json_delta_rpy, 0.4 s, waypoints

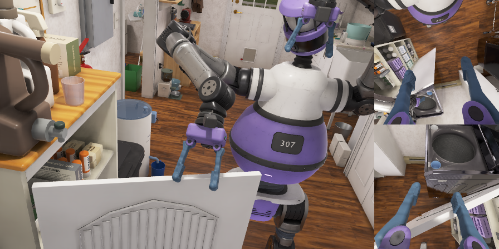R 676 -314 1250, 71 -8 -69, -22 -97 -11, 70. L 302 -60 1478, 0 0 -100, 0 100 0, 100. Camera 1206 -295 1680, -87 -8 -49, -15 98 10

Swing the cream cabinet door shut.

{"right": {"position": {"x": 30.4, "y": 21.2, "z": -42.3}, "rotation": {"roll": 0.4, "pitch": 1.4, "yaw": 5.1}}, "left": {"position": {"x": 0.1, "y": -0.3, "z": -0.1}, "rotation": {"roll": 0.0, "pitch": 0.1, "yaw": 0.0}}}
